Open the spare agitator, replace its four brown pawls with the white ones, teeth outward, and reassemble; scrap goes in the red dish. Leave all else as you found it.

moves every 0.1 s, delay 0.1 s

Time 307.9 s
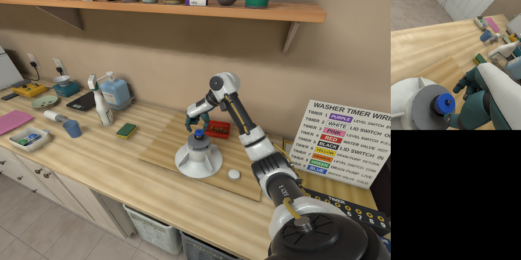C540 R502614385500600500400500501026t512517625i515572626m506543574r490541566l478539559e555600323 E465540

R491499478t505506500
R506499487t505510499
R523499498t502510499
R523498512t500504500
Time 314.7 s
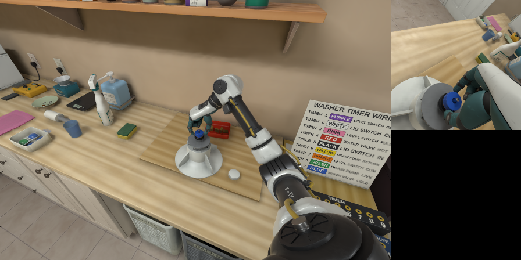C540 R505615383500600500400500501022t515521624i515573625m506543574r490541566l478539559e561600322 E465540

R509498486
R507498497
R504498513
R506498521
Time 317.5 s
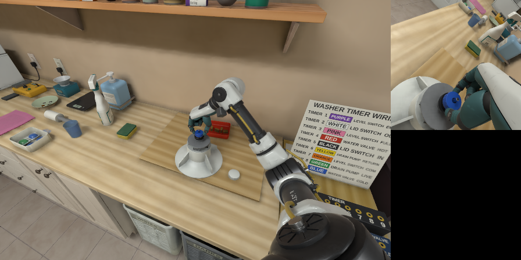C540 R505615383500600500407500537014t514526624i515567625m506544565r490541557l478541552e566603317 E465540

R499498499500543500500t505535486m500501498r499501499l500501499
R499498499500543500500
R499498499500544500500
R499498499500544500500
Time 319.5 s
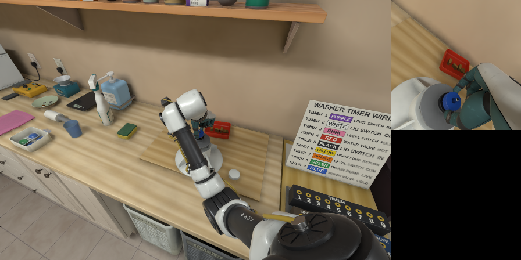C540 R505615384500600500537500593024t514520624i515574626m506544564r490542557l478541552e521619306 E465540

R499498498t501496500m500500506r500499507l501498505
R499498498500498500500m500500506l500500503
R499498498499488500500t500501500m500499505r500500504l500500503
R500498499499476500500l500500502
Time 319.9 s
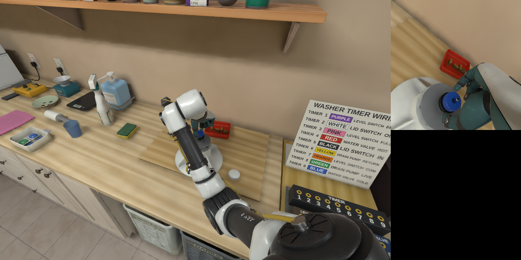C540 R505615383500600500531500595029t515516624i515577625m506543573r490540564l478540557e523620307 E465540

R501498499500463500500r500500502
R501498498500456500500l501500501
R500499498500452500500l501500501
R499499498500450501500
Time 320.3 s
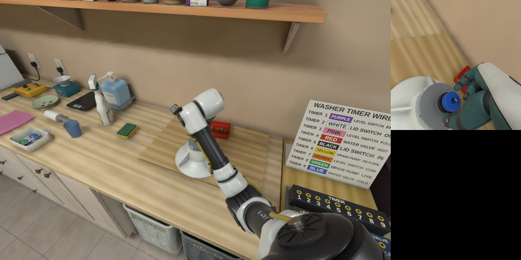C540 R505615384501600500473501596029t515517624i515577625m506543574r490540566l479540559e545618310 E465540

R498498497500450501500l500499501
R498498497499450501500
R498498498499450501500
R499498499500449502500
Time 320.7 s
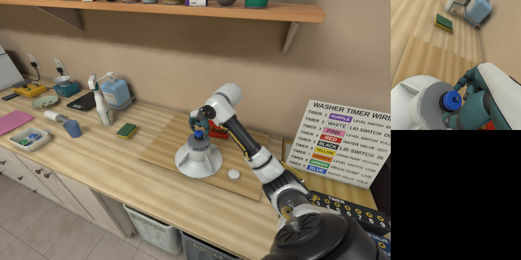C540 R505615383502600499421502562029t515517624i515577625m506543574r490540566l478539560e563608314 E465540

R499498500500449502500
R499498500500450501500t500505500i500495500
R498497499500457501500
R498498499500467501500t500505500i500495500
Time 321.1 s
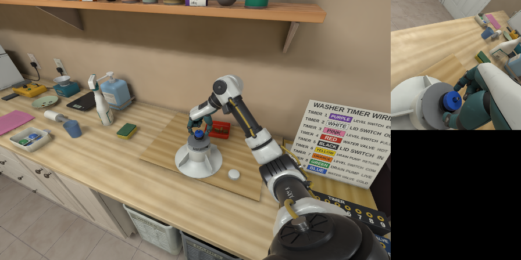C540 R505615383500600500401500488023t515520624i515573625m506543574r490540566l478539560e557600323 E465540

R500498498500482500500t500504500i500495500
R500498498t500504500i500495500
R501498498500501500500t500499500i500495500
R500498499500503500500t500501500i500499500
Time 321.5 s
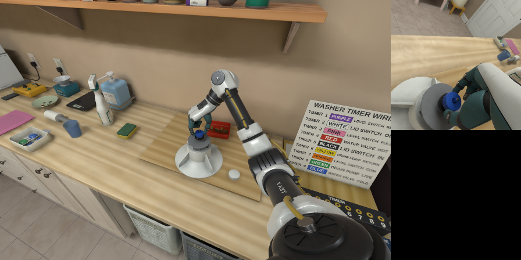C540 R505615383500600499404500473019t515522625i515569626m506543574r490540566l478539560e553598325 E465540

Rt501513497i502488497m500500499r500500499l501500499
Rt502527492i503475491m500500497r500500497l501500497
Rt503536486i505465484m500500497
Ri506466485m500500497r500500497l501500497
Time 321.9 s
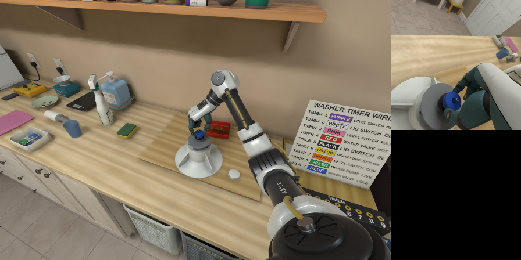C540 R505615383500600499403500475015t515525624i515567625m506543571r490540564l479539557e553599325 E465540

Rt503535486i506466485m500500497r500500497
R500498498500505500500m500500497l501501498
R500498498500514500500m500500497r500500497l500500498
R500498498500524500500
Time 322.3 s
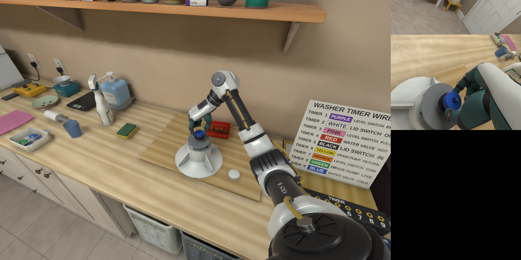C540 R505615383500600499402500480014t514526624i516567625m506543568r490540561l479539555e554599325 E465540

R500498499501534500500t505535486m500500497r500501497l500500498
R500498499501540500500
R500498498500542500500
R499498499500542500500m500501498r500501498l500501499
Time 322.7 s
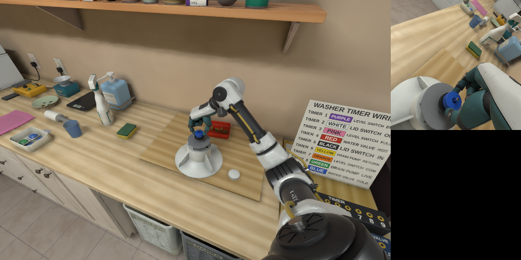C540 R505615383500600500407500536014t514526624i516567625m506543565r490541558l479539553e567602317 E465540

R499498499500543500500
R499498498500544500500
R499498499500544499500m500501499r499501499l500501499
R500498499500544499500
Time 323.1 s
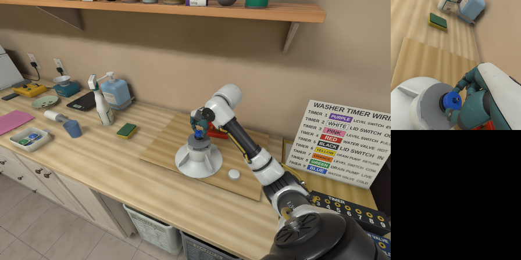C540 R505615383500600500445500583015t514526624i516567625m506544563r490542556l478541551e558613312 E465540

R500498499500544499500
R500498498500543499500
R500498498500543499500
R500498498500540499500
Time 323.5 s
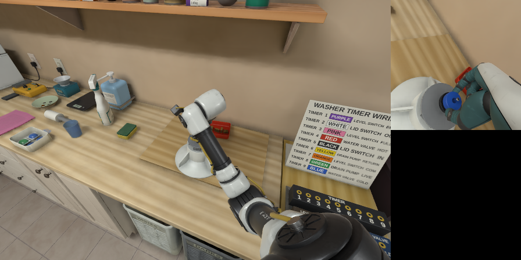C540 R505615383499600500496500600015t514526624i516567625m506545562r490542556l478541551e539620308 E465540

R500498498499532499500t507534486r500501500l500501500
R500498498499522499500
R500498498500511499500
hold
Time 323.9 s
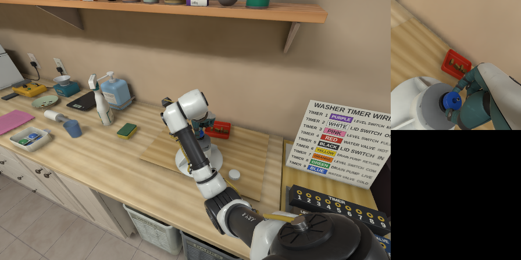C540 R505615383499600499536501593015t513526624i516567625m506545562r490543556l478542551e523620306 E465540

hold
R500497498t506528490i504472489
Rt502511497i501489497
Rt500499500i499501500
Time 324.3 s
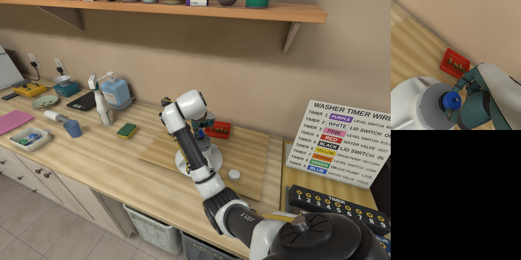C540 R505615383500600500537500593016t514526624i519568625m506545562r490543556l478542551e521619306 E465540

Rt499497500i498503500
Rt500495500i499504500
Rt501490500i498509500m500499505r500500503l500500502
Rt501493500m500499506r500497506l501498505
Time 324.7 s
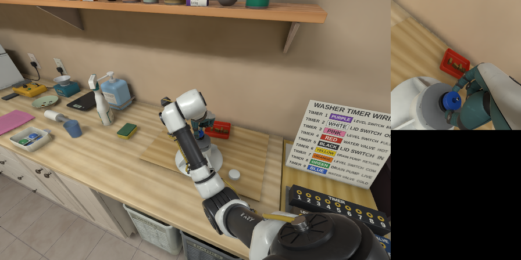C540 R505615383500600500537500593022t513522624i517572626m506545562r490543556l478542551e521619306 E465540

Rt501496500i499503500m500500506r500499504l501497506
R500498499500498500500t501500500m500500506r500498505l501499503
R500498499500489500500m500500505r500499505l500500502
R500498498500478500500m500499504r500499503l500500502
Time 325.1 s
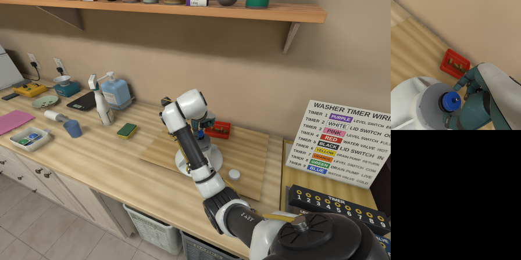C540 R505615383500600500531500595029t515516624i515577626m506544572r490540564l478540557e523620307 E465540

R500499498500466500500r500500502
R500498498501458500500m500500501
R500498498501454500500l501500501
R500498498500454500500
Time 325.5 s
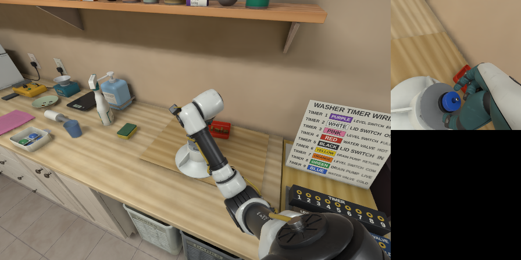C540 R505615383501600500484500599029t515517624i515577626m506543574r490540566l478540558e537620308 E465540

R499498498499454501500
R499498498499453501500l500499501
R499499499499453501500
R499498499500455501500t500505501i499495500
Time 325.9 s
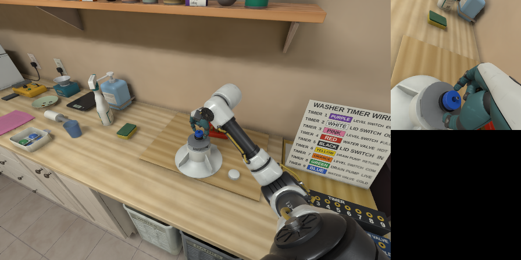C540 R505615383502600500421501562029t515517624i515577626m506544574r490540566l478539560e565606314 E465540

R498497500500463501500
R499498500500473501500t500505500i500494500
R499499499500486501500t500505500i500494500
R500498499500497501500t500505500i500494500
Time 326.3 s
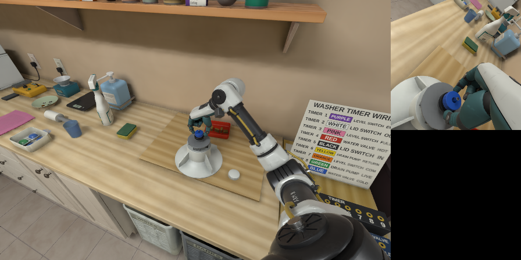C540 R505615383500600500403500526020t515523625i515571626m506544574r490540566l478539560e566602318 E465540

R500498499500502500500t500505500i500498500
R500498498500503500500t500502499i500496499
Rt501515496i503482495m500500498r500500499l501501498
Rt503528490i505470489m500500497r500500497
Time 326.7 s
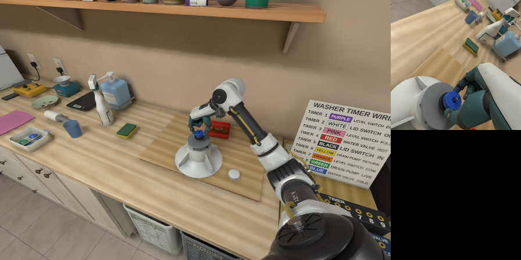C540 R505615383500600500404500528017t515525624i515570626m507544574r490540566l478539560e566602318 E465540

Rt504535486i506463484m500500497l501500497
Ri506464484m500500497r500500497l501500497
Rm500500497r500500497
Ri506464484m500500497r500500497l500500498
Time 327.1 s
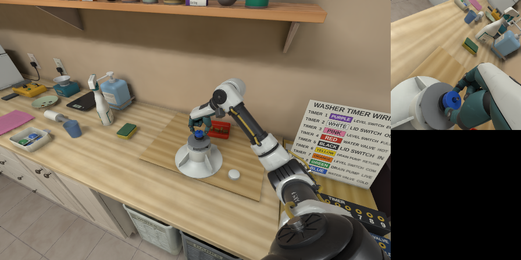C540 R505615383500600500404500529014t515527624i515568625m507544569r490540562l479539556e566602318 E465540

Rm500500497r500500497l500500498
R500498499500506500500
R500498499500515500500m500500497r500501497l500501498
R500498499500526500500
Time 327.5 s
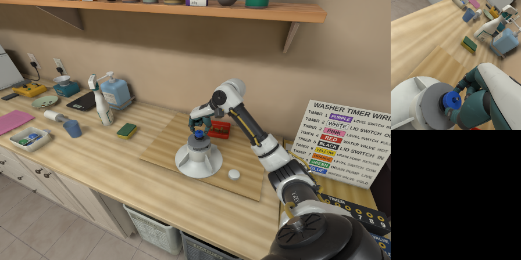C540 R505615383500600500406500534014t514527624i515568625m507544566r490540559l479540554e567602318 E465540

R500498499500537499500
R500498499500543499500t507534486m500501498r500501499l500501499
R500498499501545500500
R500498500501546500500
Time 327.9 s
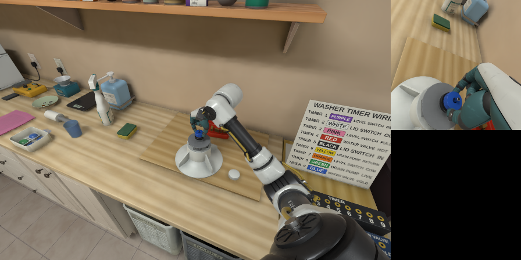C540 R505615383500600499442500581014t510527624i515568625m507545563r490541557l478541552e560612312 E465540

R501498500501546499500t511534486r499501499l500501499
R501498499500540499500
R500498498500528499500t517535486r500501499
R500498498500500500500
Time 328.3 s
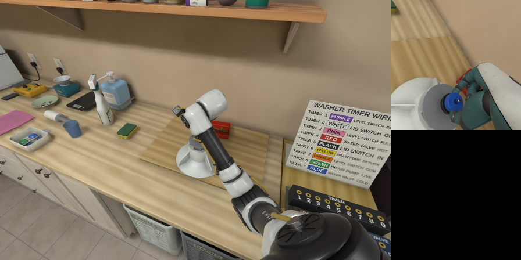C540 R505615383499600500488500599014t504527623i516566625m507545563r490542556l478542551e542619308 E465540

Rt521536485i505467485r500501500
hold
hold
hold
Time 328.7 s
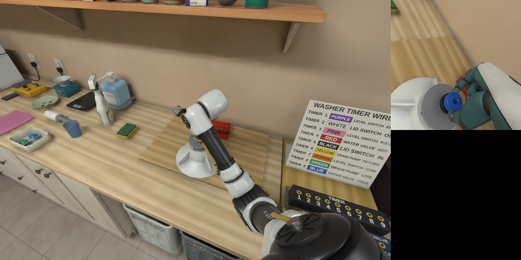C540 R505615383499600500483500599014t508526624i517566625m507545563r490543556l478542551e542619308 E465540

Rt517535486i504468485
R499498499t509518496i501484495
R499497499t500499500i499500500
Rt500498500i499502500
Rt501496500i500504500
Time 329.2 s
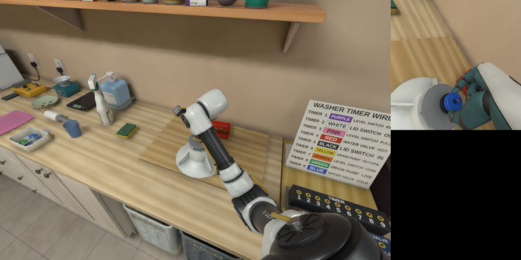C540 R505615383499600500483500599017t506524624i517567626m507545563r490543556l478542551e542619309 E465540

Rt504490500i500510500m500499503r500499502l500499502
Rt507490500i499511500m500499507r500497504l500499503
Rt506495501i499505500m500498507r500498506l501498505
Rt504500501m500500506r500500504l501499503
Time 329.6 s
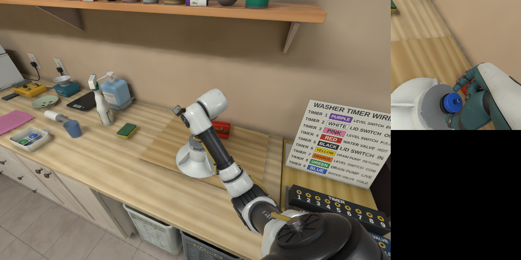C540 R505615383499600500483500599029t511516624i516577626m507544566r490541558l478541553e542619309 E465540

R499492498m499500504r500500503l501498503
R500484498t501498500i499503500m499501503r500500502l501499503
R504478495501501500500t501494500i500506500m500500502r500500502
R510477491501502500500i500506500r500500502l500500502
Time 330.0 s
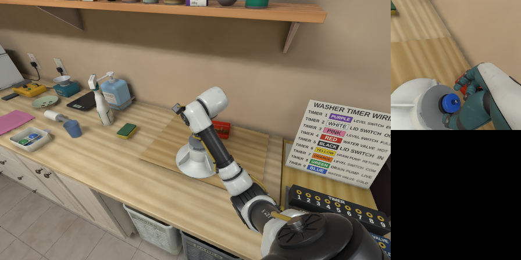C540 R505612383499600500483500599031t514515625i515578626m506543573r490541563l479539557e541618310 E465540

R523483483500507500500r500500502
R537494475499513500500l500500501
R541509472500516500500
R538520473500516500500
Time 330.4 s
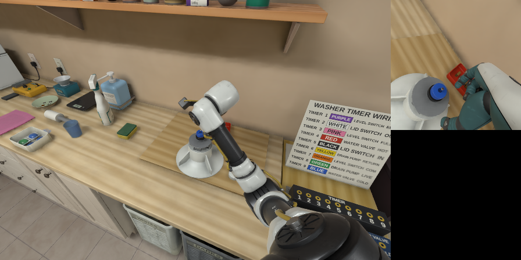C540 R517607376499600500497500600039t515510625i515584626m506543574r490541566l479539559e564613309 E465540

R533530475499516500500
R529537478499517500500
R525543480500518500500
R522546483500518500500
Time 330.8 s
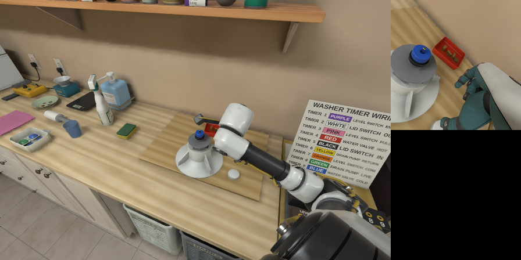C540 R531621367500600501520499598039t515510625i515584626m506543574r490541566l479539559e592597299 E465540

R520546485499516500500
R517542488499513499500
R512532491500509499500
R506523494500505499500
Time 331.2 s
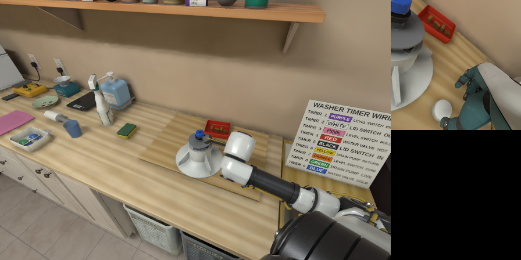C540 R539637361500600500539500592039t515510625i515584626m506543574r490541566l479539559e592605289 E465540

R501512498
R499505500
R498500500500500500500
hold
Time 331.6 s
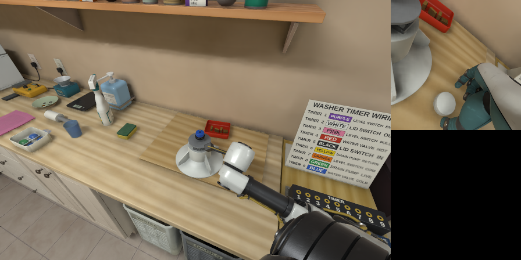C540 R541644360500600500543500590039t515510625i515584626m506543574r490541566l479539559e589612284 E465540

hold
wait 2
R498499501
R497499501
hold
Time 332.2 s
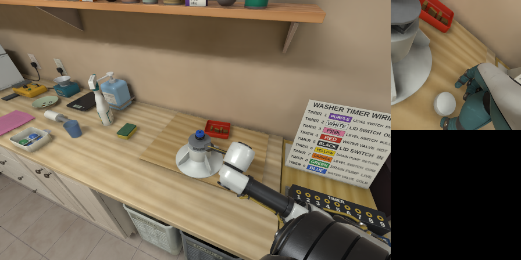C540 R541644360500600500543500590039t515510625i515584626m506543574r490541566l479539559e589612284 E465540

hold
hold
R500505500
R502511501
R501514500
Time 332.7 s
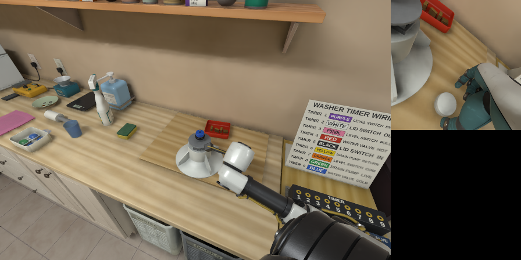C540 R541645360500600500543500590039t515510625i515584626m506543574r490541566l479539559e588613283 E465540

R499513500
R498511500
R498506500t500504500i500496500
R499503500
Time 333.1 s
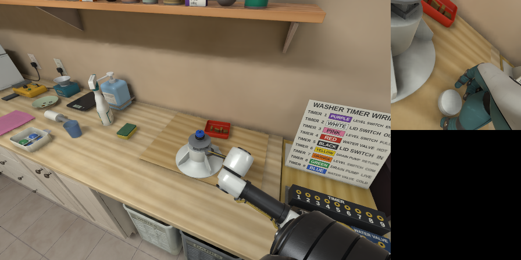C540 R541651360500600500543500590039t515510625i515584626m506543574r490541566l479539559e585616280 E465540

Ri500495500
Rt500503500i500495500
Ri500495500
Rt500504500i500495500
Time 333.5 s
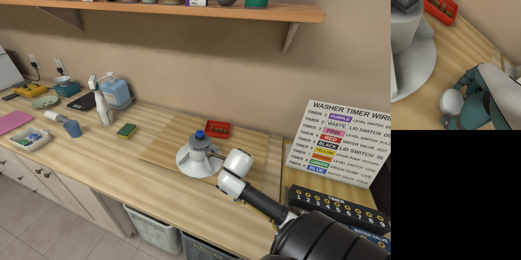C540 R542652361500600500543500590032t515513625i515578626m506543574r490541566l479539559e585617279 E465540

Rt500504500i500494500
Rt500507499i500493499
R498495500t501523495i502477494m500500498r500500498l500500498
R497488500t503538488i505463486m500500497r500500497l501500497
R492476504500496500500t504543484i506459482m500500497r500500497
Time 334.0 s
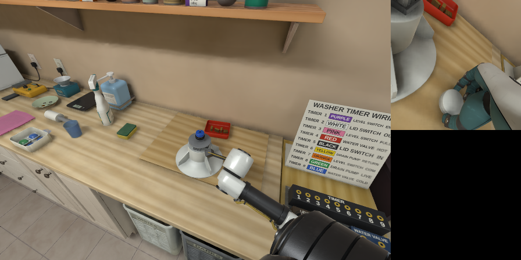C540 R542651360500600500543500590027t515517624i515573625m506543573r490541565l479539558e586616280 E465540

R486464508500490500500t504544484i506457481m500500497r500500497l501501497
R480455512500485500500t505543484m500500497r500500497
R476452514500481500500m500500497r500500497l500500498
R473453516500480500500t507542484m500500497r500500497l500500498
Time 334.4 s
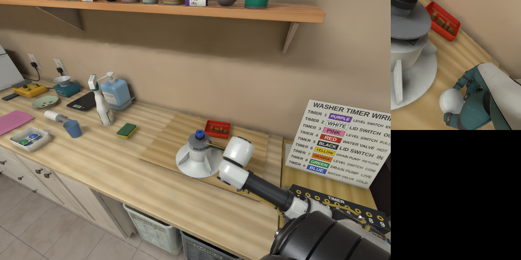C540 R537638363500600500531500595025t513519624i516574626m506543569r490541561l479540555e590608289 E465540

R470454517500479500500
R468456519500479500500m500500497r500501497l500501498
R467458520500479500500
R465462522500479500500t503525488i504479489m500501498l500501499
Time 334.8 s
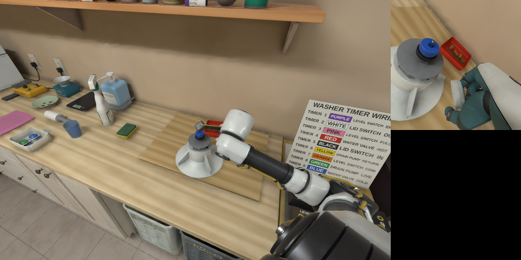C540 R526619370500600500502500600000t517540619i519549618m507543566r490541558l479540553e586602302 E465540

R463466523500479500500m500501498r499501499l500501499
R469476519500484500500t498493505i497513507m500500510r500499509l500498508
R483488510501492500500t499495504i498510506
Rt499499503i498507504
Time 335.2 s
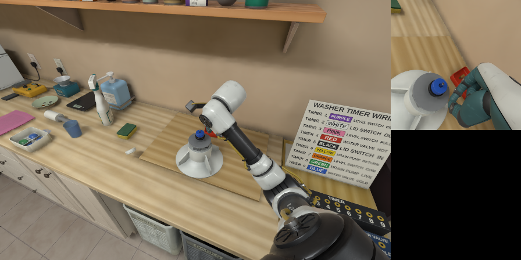C540 R512606379500600499473501596000t515538622i517553623m507543570r490540562l478539556e559611313 E465540

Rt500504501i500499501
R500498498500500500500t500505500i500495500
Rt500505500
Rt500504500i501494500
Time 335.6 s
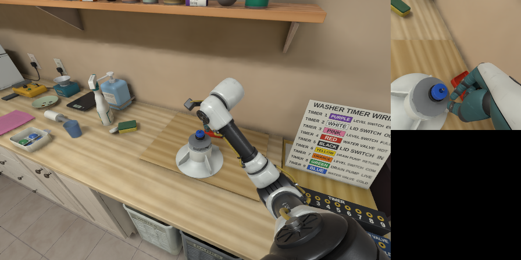C540 R512606380500600500473500596000t515539624i516555626m507544574r490540566l478539560e559611313 E465540

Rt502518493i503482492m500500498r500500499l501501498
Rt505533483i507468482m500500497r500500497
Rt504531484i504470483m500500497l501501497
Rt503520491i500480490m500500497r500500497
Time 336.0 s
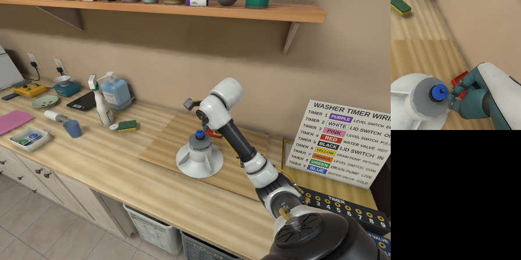C540 R512606380500600500473500596000t512545623i519550625m507544572r490540564l479540558e559611313 E465540

Rt505512494i502487494m500500497l500500498
R499495499t505503498i501496498m500500499
R499492499t503478503i497519503m500500502r500500502l500500501
R499487499501500500500t500454504i495544505m500500505r500501503
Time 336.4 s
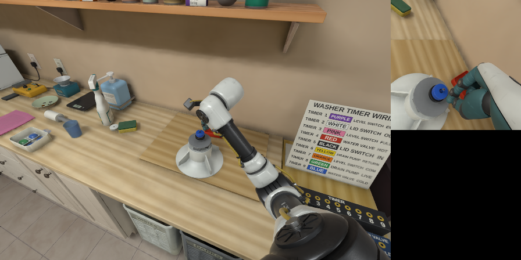C540 R512606380500600500473500596000t512549621i522546623m507544569r490540562l479540556e558611313 E465540

R499484499t501451502i497547502r500500504l500500502
R499484499t502469499i498530498l500500502
R499486498
R499491498i499503499
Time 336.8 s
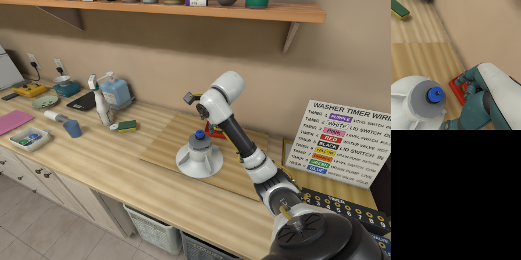C540 R512600380500600500473500596054t512500625i517594627m507544574r490540566l479540558e557609316 E465540

R499495499l500499501
hold
Rt500501500
Rt501501500i499499499
hold
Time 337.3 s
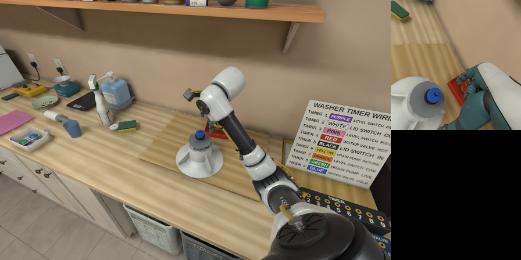C540 R512598380500600500473500596060t514496624i516597626m507544574r490540566l478539560e557608317 E465540

hold
R499498498i500501500
hold
R500498498
hold
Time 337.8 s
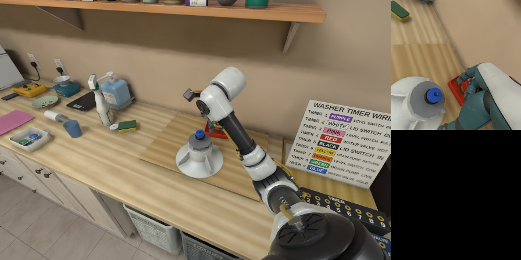C540 R512598380500600500473500596059t515497624i515597625m507544574r490540566l478539560e557608317 E465540

hold
hold
B501501499
B506505496
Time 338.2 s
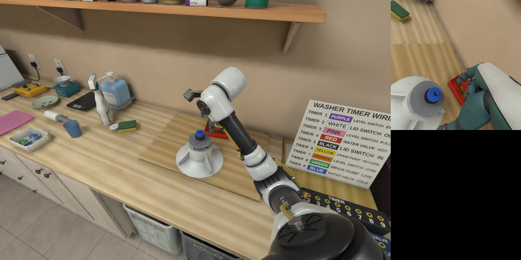C540 R512598379500600500473500596059t515497624i515597625m507544574r490540566l478539560e557608317 E465540

B515513491
B524521486
B532527481
B538532477
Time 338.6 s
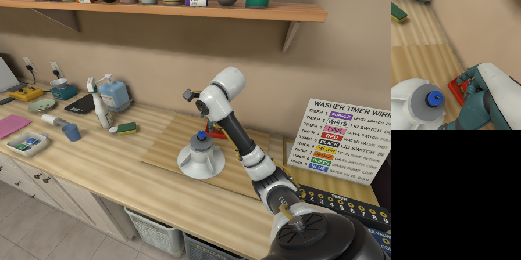C540 R511598379500600501473499596059t515497624i515597625m507544574r490540566l478539560e554609317 E465540

B543537474
B545538473
B546538473
B544537474
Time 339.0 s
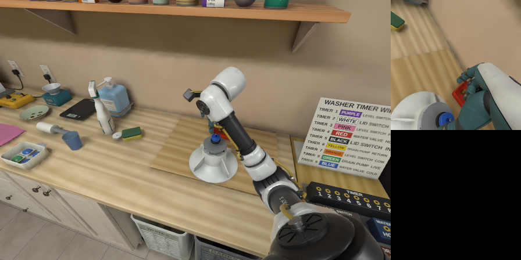C540 R512598379500600500473500596059t515497624i515597625m507544574r490540566l478539560e559608317 E465540

B540533476
B534528479
B526523484
B517516489
